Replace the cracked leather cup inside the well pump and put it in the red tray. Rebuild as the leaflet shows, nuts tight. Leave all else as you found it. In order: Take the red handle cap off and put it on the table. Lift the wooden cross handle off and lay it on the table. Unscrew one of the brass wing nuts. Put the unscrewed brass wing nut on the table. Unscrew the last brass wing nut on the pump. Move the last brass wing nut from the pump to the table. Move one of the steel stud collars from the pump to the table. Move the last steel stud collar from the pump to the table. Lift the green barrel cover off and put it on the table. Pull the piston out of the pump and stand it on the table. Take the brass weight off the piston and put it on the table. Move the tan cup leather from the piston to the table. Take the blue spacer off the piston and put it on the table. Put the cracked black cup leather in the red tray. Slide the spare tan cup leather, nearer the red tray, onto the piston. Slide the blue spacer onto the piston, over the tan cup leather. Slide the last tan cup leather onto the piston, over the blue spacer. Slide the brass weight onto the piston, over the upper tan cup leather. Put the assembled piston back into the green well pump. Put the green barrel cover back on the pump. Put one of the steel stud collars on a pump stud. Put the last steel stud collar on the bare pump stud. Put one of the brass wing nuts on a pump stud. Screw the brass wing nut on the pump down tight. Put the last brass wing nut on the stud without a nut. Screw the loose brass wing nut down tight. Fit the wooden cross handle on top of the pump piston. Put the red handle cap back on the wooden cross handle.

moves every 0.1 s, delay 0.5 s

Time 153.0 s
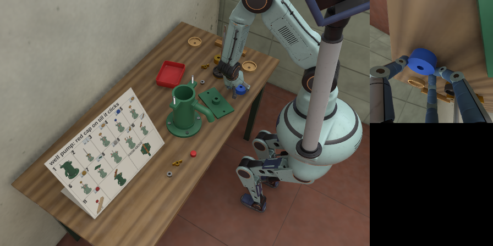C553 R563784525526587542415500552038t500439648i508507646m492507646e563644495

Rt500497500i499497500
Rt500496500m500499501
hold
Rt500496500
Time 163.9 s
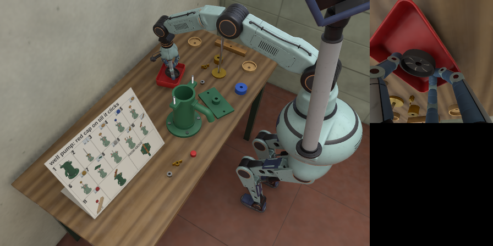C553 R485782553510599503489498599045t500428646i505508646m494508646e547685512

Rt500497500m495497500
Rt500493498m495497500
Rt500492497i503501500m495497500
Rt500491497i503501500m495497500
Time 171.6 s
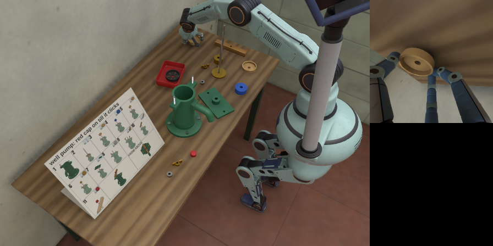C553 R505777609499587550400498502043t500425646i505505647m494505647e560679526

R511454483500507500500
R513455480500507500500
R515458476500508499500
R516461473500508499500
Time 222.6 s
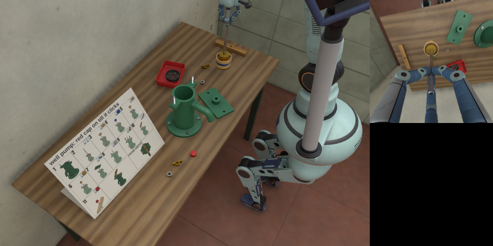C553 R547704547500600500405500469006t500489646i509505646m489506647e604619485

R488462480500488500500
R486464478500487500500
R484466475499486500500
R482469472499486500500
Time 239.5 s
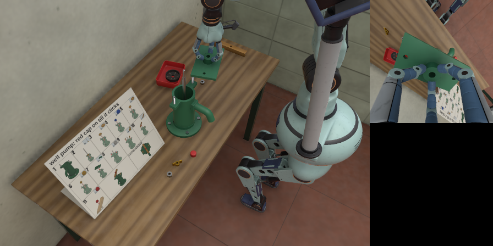C553 R520697480501600501467501406029t500479646i519511646m478513646e605617476

R490500497500503500500
R496498499
R499498500500501501500
R501497500
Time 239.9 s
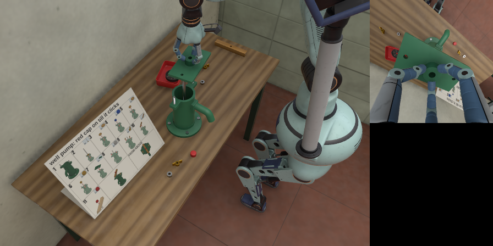C553 R504694473500600500450500413029t500479646i519512646m478513646e590621475

hold
hold
hold
R501503501i469486480m533480478
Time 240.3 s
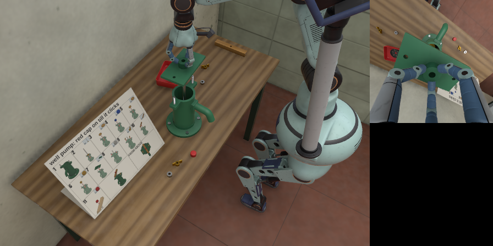C553 R501696472500600500447500415029t500479646i519512646m478513646e587623474

R502510501500501500500
R502513501500502500500
R501513500
R500514500
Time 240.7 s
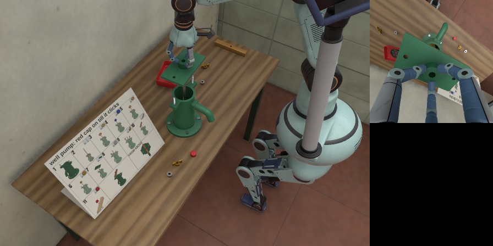C553 R501696472500600500447500415029t500479646i519512646m478513646e587623474

R501514500
R501514500
R501514500
R500513500m534481477
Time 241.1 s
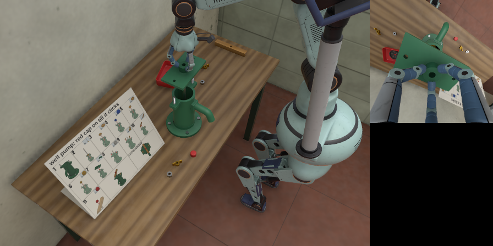C553 R502703472500600500446500416030t500480646i519512646m478514646e587623474

R500514500
R499514500
R500512500
R500506499
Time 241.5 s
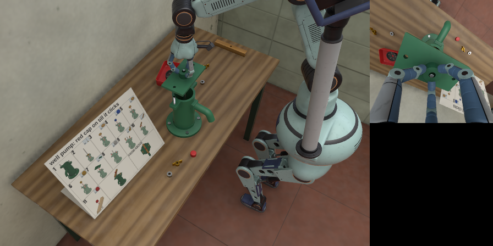C553 R502710472500600500446500416030t500480646i519512646m478514646e585624474

hold
hold
R500497500
hold
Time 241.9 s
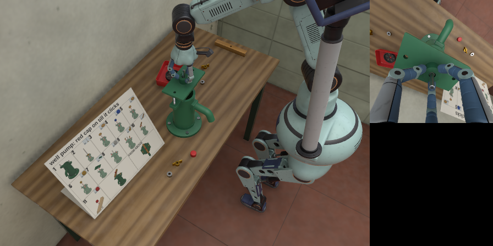C553 R502717472500600500446500416030t500480646i519512646m478514646e583625475

hold
R500499500
R500501500
R500503500
R501503500
R501503500
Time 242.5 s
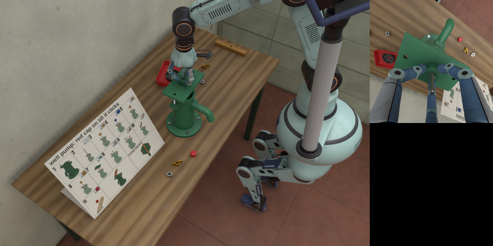C553 R502718472500600500446500416030t500480646i519512646m478514646e582625475

R500503500
R500502500
R500502500
R500502499
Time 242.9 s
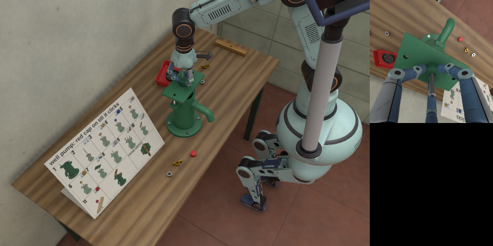C553 R501720472500600500446500416030t500480646i519512646m478514646e582626475

R500502499
R500503500
R501503500
R501503500
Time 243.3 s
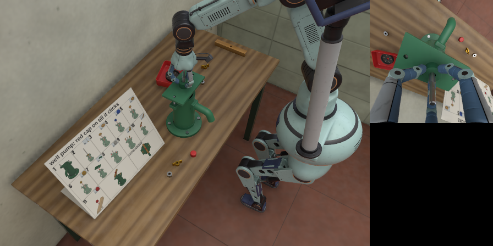C553 R502723472500600500446500416030t500480646i518512646m478514646e581626475

R500502500
R500502500
R500502500
R500503500
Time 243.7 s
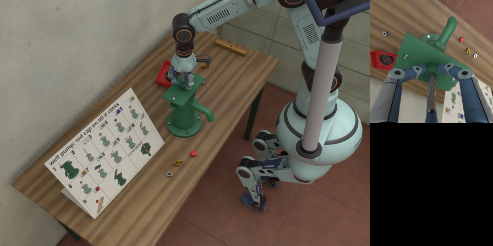C553 R501725472500600500446500416030t500480646i518512646m478514646e580627475

R500503500t500524487i469486481m535482477
R500502500
R501502499
hold
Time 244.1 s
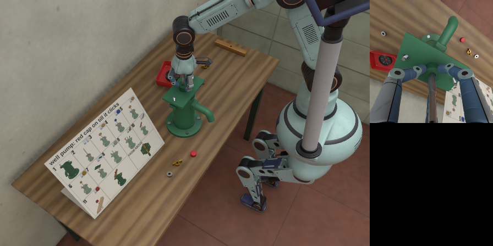C553 R502727472500600500446500416030t500480646i518512646m478514646e579627475

hold
hold
R500500500t500513494i483492492m519490491
Rt500501500i499500500m501500500
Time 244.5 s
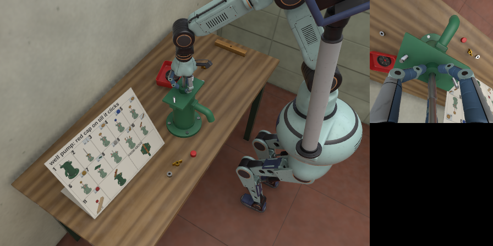C553 R501730472500600500446500416030t500480646i519513646m478514646e578628475

Rt500498500i502501500m498501500
Rt500496500i503502500m497502500
Rt500489500i508504500m493504500
Rt500488500i509504500m492504500
Rt500492500i506503500m497501500
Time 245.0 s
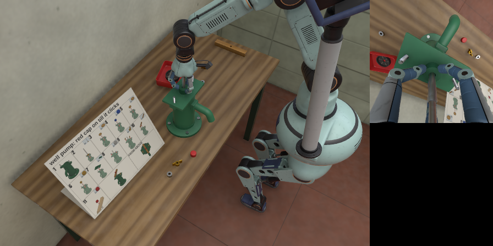C553 R502730472500600500446500416031t500479646i519513646m477514647e578628475

Ri503501500
R500494500
R500484500m501499500
R500470500
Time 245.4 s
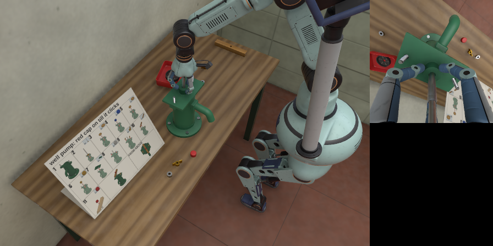C553 R501730472500600500446500416044t500471647i524515646m472517647e578628475

R500457500
R500451500
R500453500
R502461507
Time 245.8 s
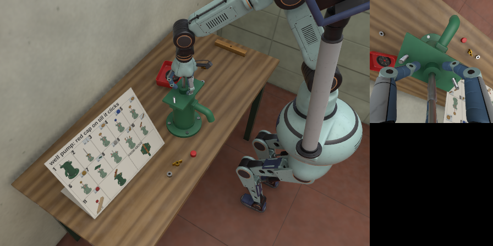C553 R501728472500600500446500416052t500466646i529517646m470518647e579627475

R506472519
R510486531
R513502541
R514516544
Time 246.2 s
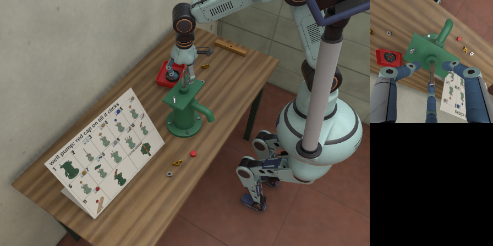C553 R502709472500600500446500416051t500466646i529517646m471517647e586624474

R514527542
R513534538
R512539535
R511541532
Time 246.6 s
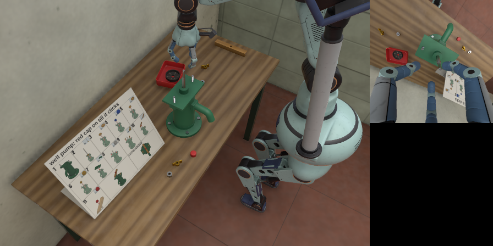C553 R506700484500600500446500416051t500466646i529517646m471517647e590622477

R511543530500500500500
R510544527
R510546526
R509547525
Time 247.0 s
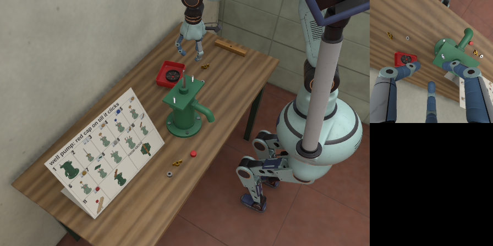C553 R511715502500600500446500416051t500466646i529517646m471517647e590622481

R508547523
R508547522
R507548521
R508548520
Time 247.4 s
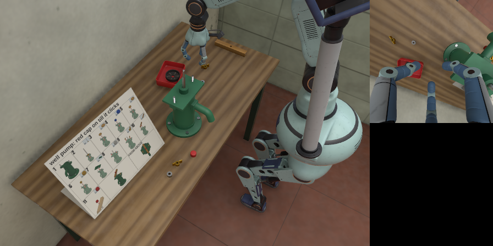C553 R515732513500600499446500416051t500466646i529517646m471517647e584626487

R508549519
R506544517
R505538514
R504528509
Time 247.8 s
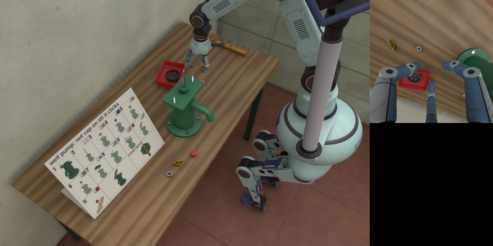C553 R519753523500600499446500416051t500466646i529517646m471517647e576634495

R502518505
R501509503
R500503501500499500500
hold
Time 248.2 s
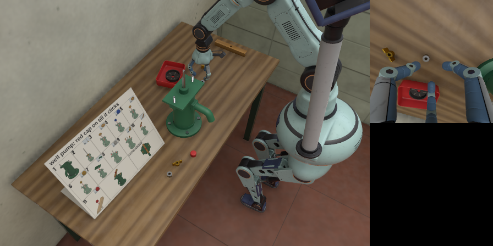C553 R522773531500600500446500416051t500466646i529517646m471517647e568645504

hold
hold
hold
R501508500t500505500i496497500m505497500
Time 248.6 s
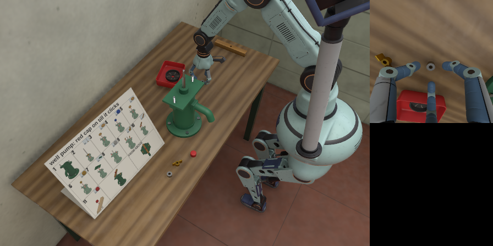C553 R523780533500600500446500416051t500466646i529517646m471517647e566648506

R501516500
R500517501t500505500m505497500
R500513501t500505500i496498500m505497500
R501507500t500505500i496498500m505497500
Rt500505500i496498500m505497500
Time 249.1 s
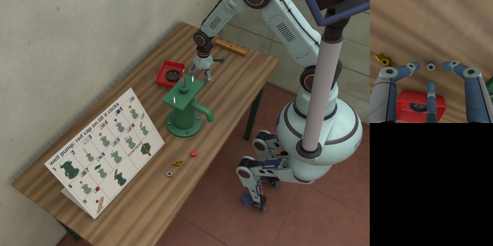C553 R523781533500600500447500415050t500467646i528517646m472517647e565649506

Rt500505500i496498500m505497500
Rt500505500i496498500m505497500
Rt500505500i496498500m505497500
Rt500505500i496498500m505497500
